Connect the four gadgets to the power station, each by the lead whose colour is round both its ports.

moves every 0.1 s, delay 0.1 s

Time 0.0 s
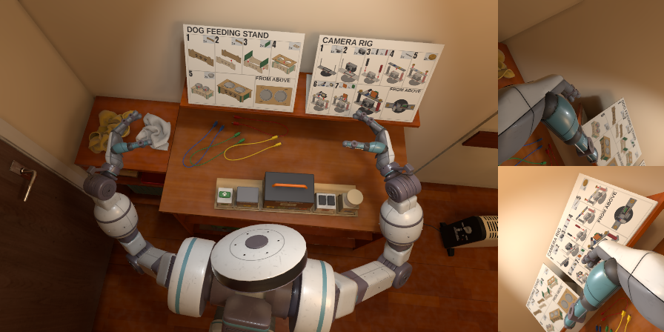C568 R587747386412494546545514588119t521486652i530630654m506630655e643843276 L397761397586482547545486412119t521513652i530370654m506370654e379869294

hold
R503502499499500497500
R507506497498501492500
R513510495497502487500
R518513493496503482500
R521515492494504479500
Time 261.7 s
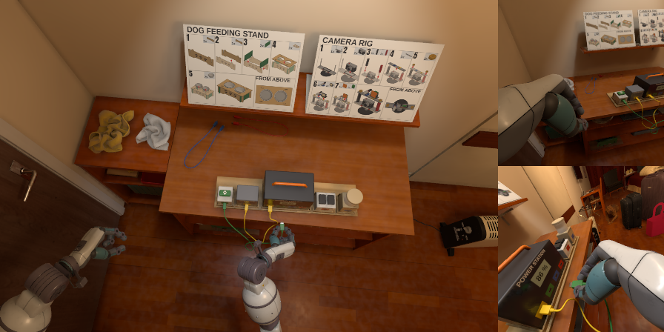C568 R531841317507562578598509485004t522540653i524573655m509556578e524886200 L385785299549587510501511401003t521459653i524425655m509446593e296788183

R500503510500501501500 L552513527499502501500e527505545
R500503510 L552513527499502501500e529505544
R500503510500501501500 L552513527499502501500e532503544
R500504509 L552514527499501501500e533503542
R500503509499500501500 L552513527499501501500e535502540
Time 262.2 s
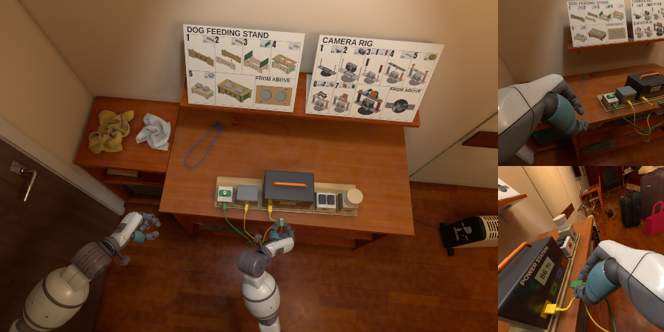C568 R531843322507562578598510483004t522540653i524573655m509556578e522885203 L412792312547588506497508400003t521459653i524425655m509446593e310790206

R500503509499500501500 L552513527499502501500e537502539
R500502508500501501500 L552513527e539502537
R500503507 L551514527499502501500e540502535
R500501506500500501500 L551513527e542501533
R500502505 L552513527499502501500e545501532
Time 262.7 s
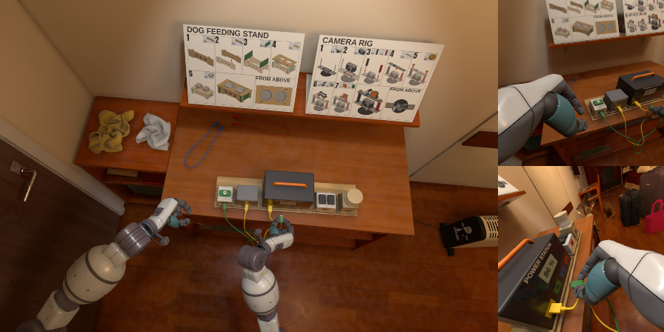C568 R531845326507563577598511482004t522540653i524573655m509556578e521884206 L438799326546589501494505400003t521459653i524425655m509446593e330791226

R500501505 L552513527e546500530
R500502505 L552513528500501501500e548499528
R500501504 L551513528500501501500e549498526
R500501504500501501500 L552513527499502501500e552498524
R500501503 L552513527499502501500e553498521
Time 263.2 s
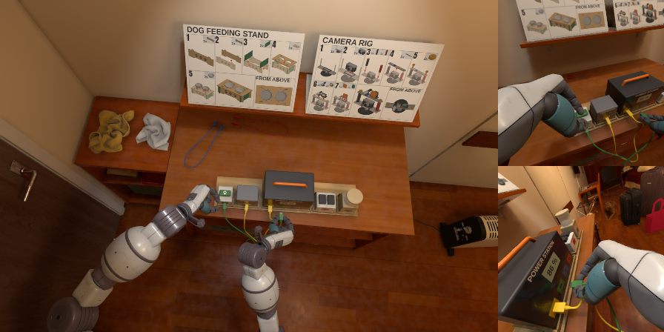C568 R531845329507563577598512482004t522540653i524573655m509556578e520883208 L465806339544590498490502401003t521459653i524425655m509446593e354790241

R500500504 L552513527e555497519
R500500503 L551516526500501501500e554489517
R500499503 L546523523500501501500e545479513
R500500503 L537529518500501500500e534474510
R500500504 L520533511500500500500e519486505
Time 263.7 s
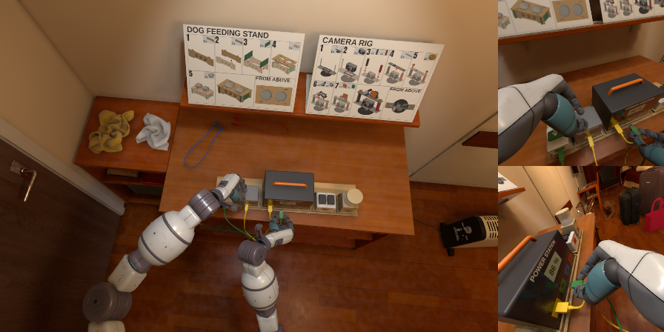C568 R531845331507563577597513481004t522540653i524573655m509556578e519883210 L493816352542591494486499401003t521459653i524425655m509446593e385783251

R500500504 L505530505e505499501
R500499504 L498525502e499509499
R500500503 L497519501e498509499
R500500502 L499513500
hold
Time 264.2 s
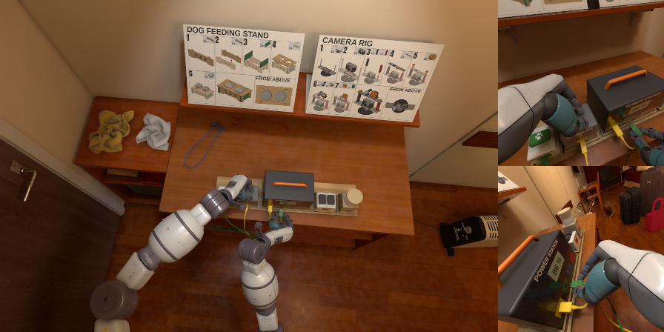C568 R531845332507563577597512481004t522540653i524573655m509556578e519882211 L496826354542590494486500401002t523458653i524425655m509446593e387783251

hold
Lt496502500
Li500501501
Lt495502501
Lt494502501
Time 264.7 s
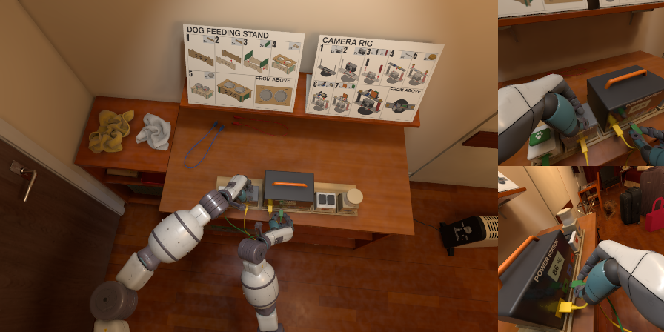C568 R531845332507563577597513481004t522540653i524573655m509556578e519882211 L495826354542590494486500401001t524458653i524426655m509446593e386783251

R501503503
Lt494502500i500499500
Lt493503500
hold
Lt493503500i500499500
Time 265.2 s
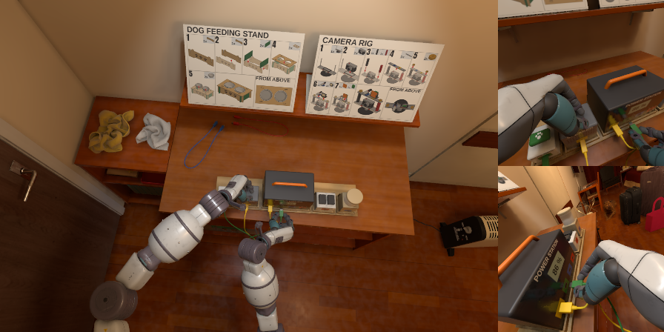C568 R531845333507563577597513481004t522540653i524573655m509556578e519882211 L496826354542590494486500401001t523457653i524426655m509446593e387783251

hold
Lt493504501
Lt492504501
R500501503 Li500499500
R500500506
R500499508499499500500 Lt492505500
R500500508
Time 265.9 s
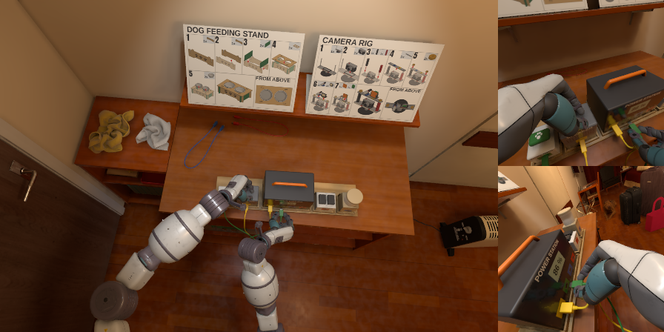C568 R531845333507563577597513481004t522540653i524573655m509556578e519882211 L496825354542590494486500401001t522457653i524425655m509446593e387783251

R500501507 Lt492506500
R500501506 Lt491506501
R500501505
R501502505
hold
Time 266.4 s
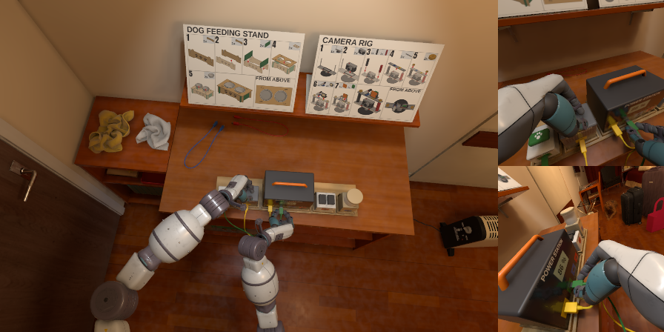C568 R531844335506564577598512482004t521540653i524573655m509556578e519881213 L496825354542590494486500401001t522457653i524425655m509446593e387783251

hold
Lt491507501
Lt491508501
hold
Rt503513497i501487496m500500501
R500503503t504521493i503480492
R499504504t504524492i504476491 Lt491509501
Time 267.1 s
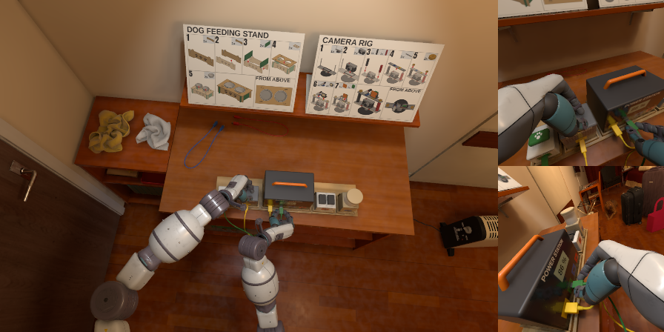C568 R531844336506564577598512482004t521540653i524573655m509555578e519881214 L496825354542590494486500401001t522457653i524425655m509446593e387783251

Ri505475490
R500503505500501501500t505524492
R500503506500502503500
R499503508500502503500 Lt491509502
Lt491510502
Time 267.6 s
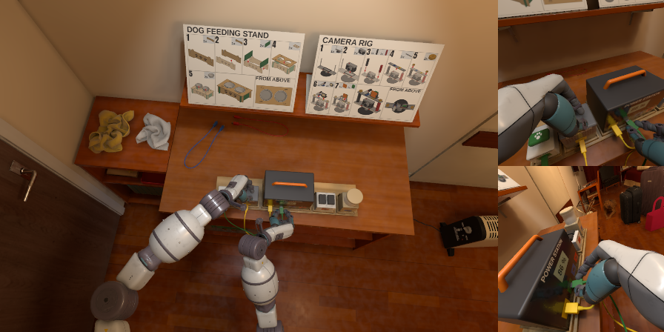C568 R531845336506563577597514480001t521542652i530573655m509556579e518881214 L496825354542590494486500401001t521457653i524425655m509446593e387783251

R499503507t507522493i499474489m500500499
R499504506500500500500
Ri497473488 Lt491511501
R500504505t502512495i495488494 Lt491511501
Rt503513495i497487494 Lt491511501
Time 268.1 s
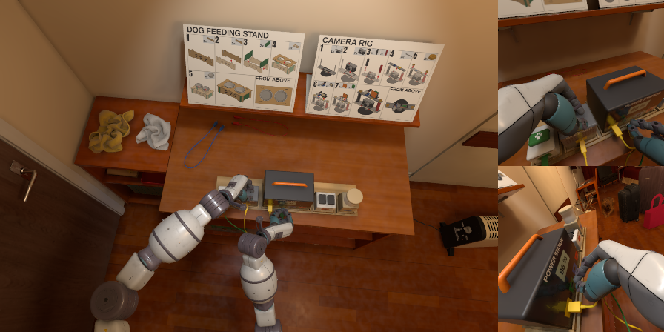C568 R531845337506563577597515479000t520552650i529562652m509556578e516881215 L496825354542590494487500401002t522458654i524425655m509446593e387783251

Rt503492503i497509503m499499511
Rt503495503i497506503m499499515
Rt504498503i498504503
Rt501502501i499499501
Rt500504501i500496500
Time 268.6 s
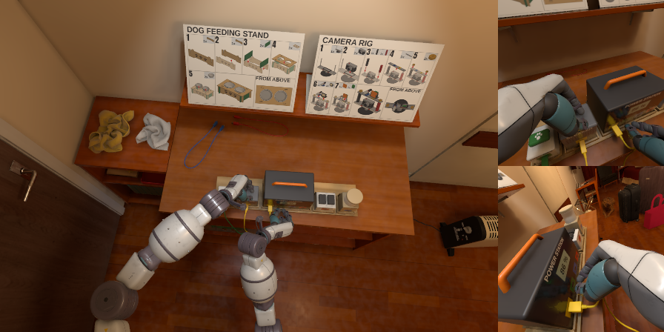C568 R531845337506563577597515479000t521547653i525569655m508554592e516881215 L496825354542590494487500401002t522458653i524425655m509446593e387783251

Rt500503500
Rt501510497i502488496m500500498
Rt502520492i504478491m500499496 Lt491511500
Rt502516494i503483494
Rt501507497i502492497m500500496
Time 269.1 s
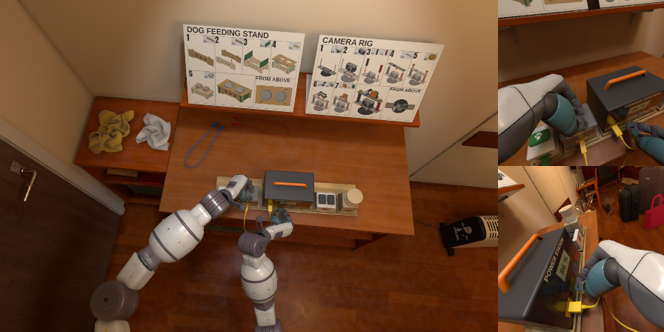C568 R531845337506563577597515479000t521550653i525564655m508554591e516881215 L496825354542590494487500401002t522458653i524425655m509446593e387783251

Rt501501499i501497499m501500496
Ri501498499m501500496
Rt500502499m500500496 Lt491511502
Rm500501498
hold
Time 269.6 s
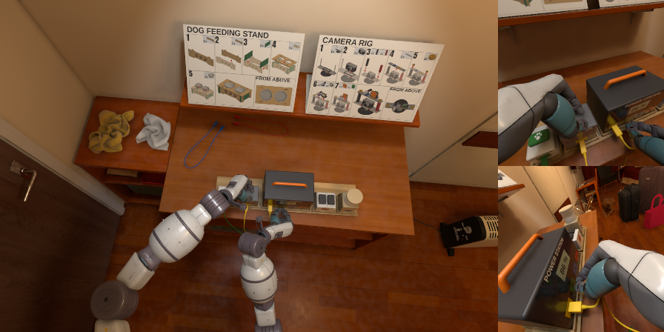C568 R531845337506563577597515479000t521549653i526565655m509554584e516881215 L496825354542590494487500401003t522459652i524425655m509446593e387783251

Rm500500501
Lt490510502
hold
hold
hold
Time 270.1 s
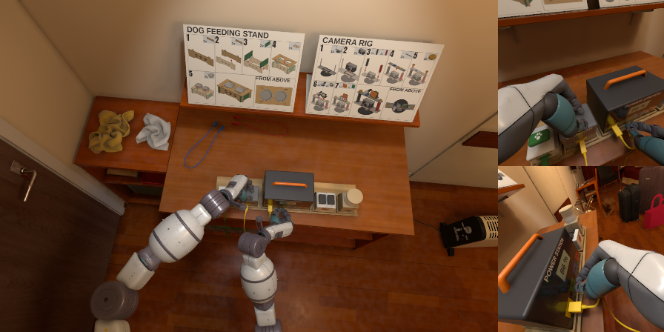C568 R531845337506563577597515479000t521549653i526565655m509554585e516881215 L496825354542590494487500401002t521458653i524425655m509446593e387783251

hold
hold
hold
hold
hold
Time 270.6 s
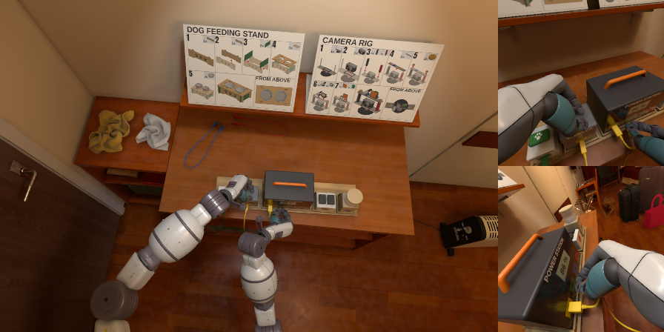C568 R531845337506563577597515479000t521549653i526565655m509554585e516881215 L496825354542590494487500401002t521458653i524425655m509446593e387783251

hold
Ri500498499
Rt500502499
Ri500498500
hold
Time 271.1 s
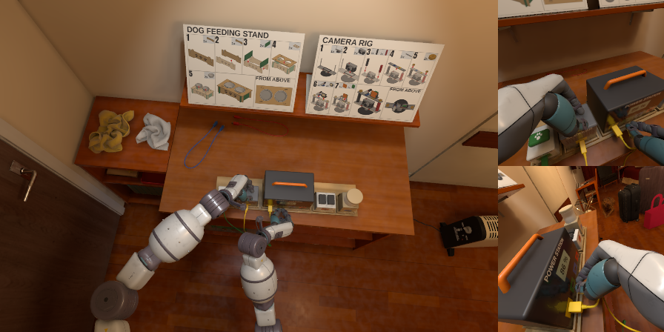C568 R531845337506563577597515479000t521549652i526565655m509554585e516881215 L496825354542590494487500401002t521458653i524425655m509446593e387783251

hold
Lt491510501
hold
Ri500498499
hold
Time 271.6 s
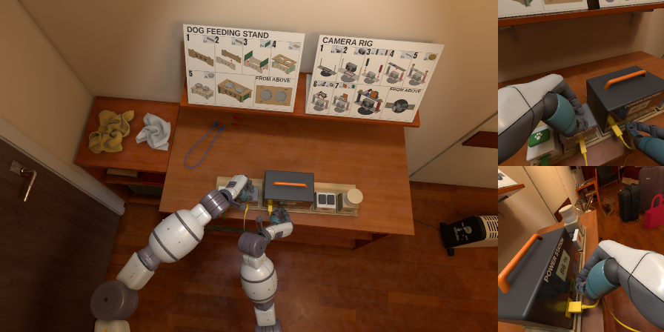C568 R531845337506563577597515479000t521548652i526565655m509554585e516881215 L496825354542590494487500401002t521458653i524425655m509446593e387783251

hold
hold
hold
hold
Lt491509500
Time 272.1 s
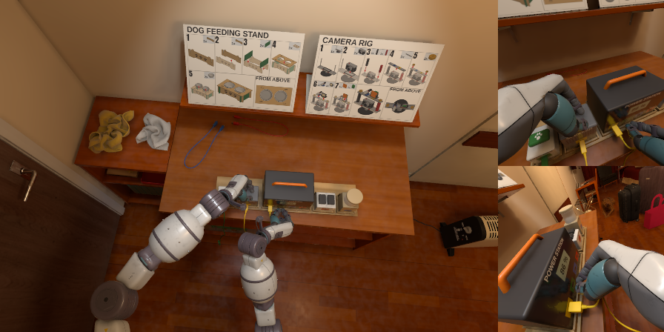C568 R531845337506563577597515479000t521548652i526565655m509554585e516881215 L496825354542590494486500401002t521458653i524425655m509446593e387783251

hold
hold
hold
hold
hold
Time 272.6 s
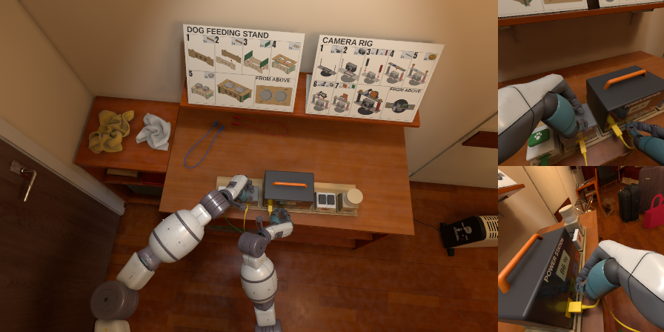C568 R531845337506563577597515479000t521548652i526565655m509554585e516881215 L496825354542590494486500401003t521458652i524425655m509446593e387783251

Lt491508502
Rt500503499
hold
hold
Rt501503500
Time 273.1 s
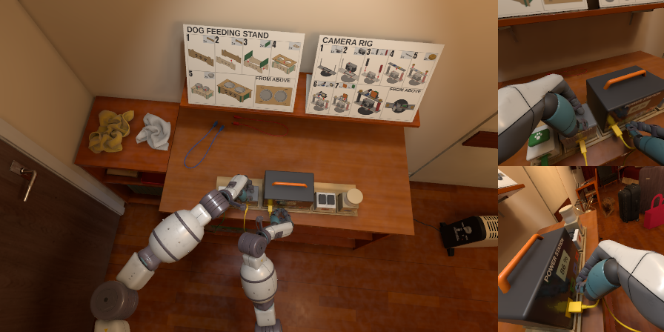C568 R531845337506563577597515479000t521549652i526565655m509554585e516881215 L496825354542590494486500401002t521458653i524425655m509446593e387783251

Lt491508501
hold
hold
hold
hold
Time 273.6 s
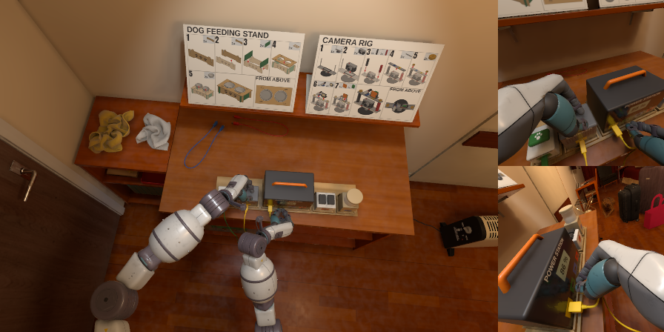C568 R531845337506563577597515479000t521549653i525566655m509554585e516881215 L496825354542590494486500401002t521458653i524425655m509446593e387783251

hold
hold
hold
hold
hold
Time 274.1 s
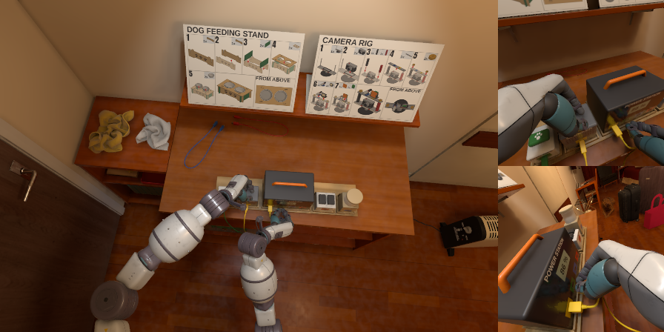C568 R531845337506563577597515479000t521549653i525566655m509554585e516881215 L496825354542590494486500401002t521458653i524425655m509446593e387783251

hold
hold
Rt501502499 Lt492508501
hold
hold
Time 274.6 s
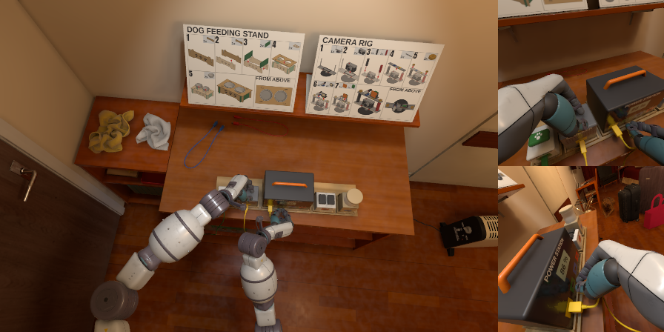C568 R531845337506563577597515479000t521549653i525566655m509554585e516881215 L496825354542590494486500401002t521458653i524425655m509446593e387783251

Rt500502499
hold
hold
hold
hold
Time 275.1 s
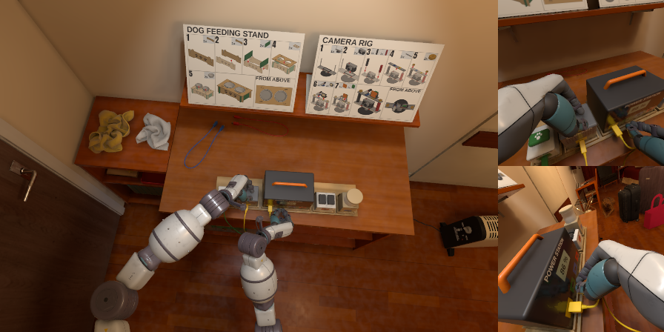C568 R531845337506563577597515479000t521549652i525566655m509554585e516881215 L496825354542590494486500401002t521458653i524425655m509446593e387783251

hold
Lt493508501
hold
hold
hold
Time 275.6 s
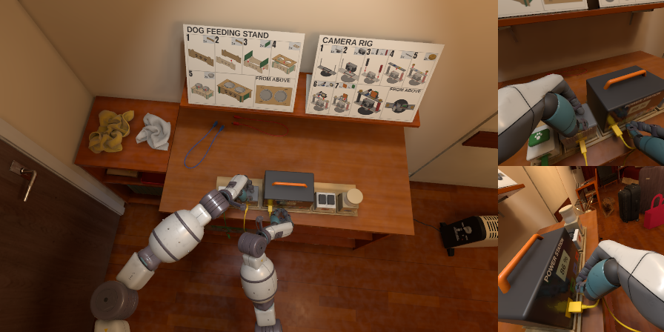C568 R531845337506563577597515479000t521549652i525566655m509554585e516881215 L496825354542590494486499401002t522458653i524425655m509446593e387783251

hold
hold
hold
hold
hold
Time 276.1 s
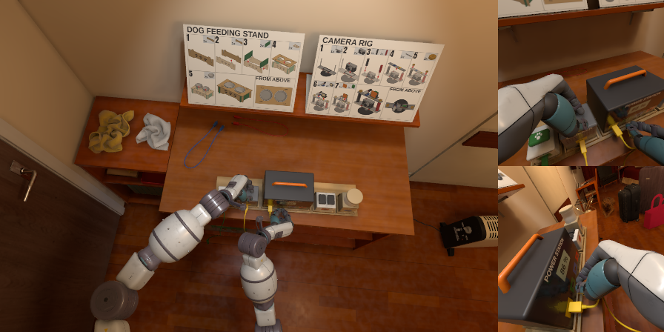C568 R531845337506563577597515479000t521549652i525566655m509554585e516881215 L496825354542590494486499401002t522458653i524425655m509446593e387783251

hold
hold
hold
hold
hold
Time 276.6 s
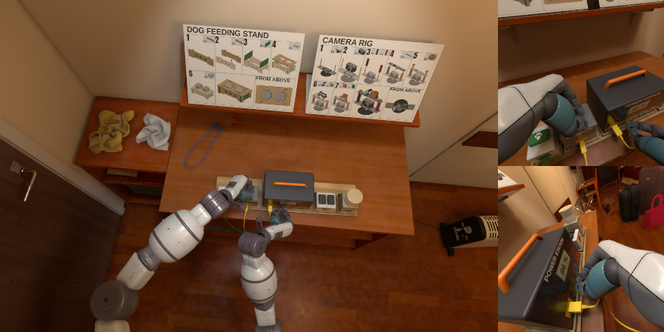C568 R531845337506563577597515479000t521549652i525566655m509554585e516881215 L496825354542590494486499401002t522458653i524425655m509446593e387783251

hold
Lt493508501
hold
hold
hold
